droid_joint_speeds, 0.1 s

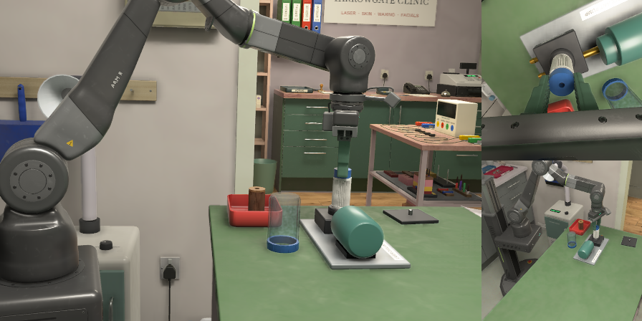R joints -2 41 62 0 76 -150, 647 -49 133, 0 0 -100, -48 -88 0, 31. Torso joints 412. Camera 136 -1023 352, 28 94 -19, 96 -28 3

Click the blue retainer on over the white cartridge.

[0.00, 0.04, 0.06, 0.00, -0.10, 0.00, 1.00, -0.002]
